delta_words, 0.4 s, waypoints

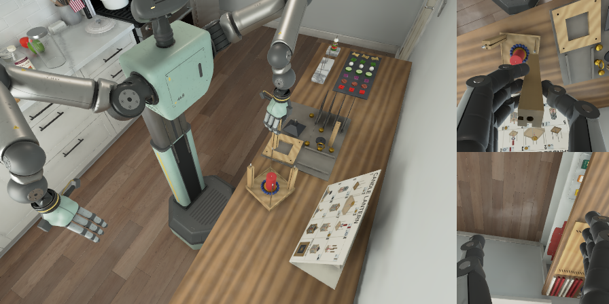R -497 765 321, 0 100 0, 97 -1 -24, 126, tips 0 -75 145, 23 74 147, 0 74 147, -23 74 147. L 148 832 751, -2 100 -4, 77 4 64, 18, tips 0 17 144, 23 -14 146, 0 -18 146, -23 -13 145. Base. Camera 1188, -5 80 60, 100 6 0

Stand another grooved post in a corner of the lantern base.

R right 0m500500500r500500500 L left 5 down 13 away 8 tipaway 1 close 15t500495498i500500500m500507497r500500500 B500500500
